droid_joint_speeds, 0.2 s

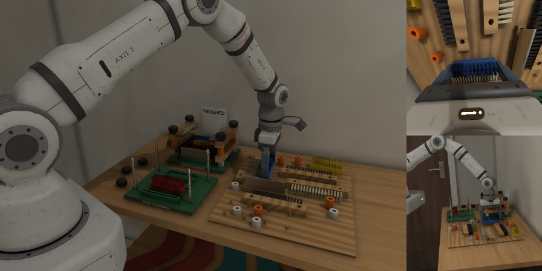R joints 6 56 81 0 43 64, 693 -62 49, 1 0 -100, -94 -35 -1, 99. Torso joints 535. Camera -41 -498 491, 66 65 -38, 69 -72 -2

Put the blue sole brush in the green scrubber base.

[-0.05, -0.43, 0.21, 0.01, 0.22, -0.74, 0.19, 0.000]
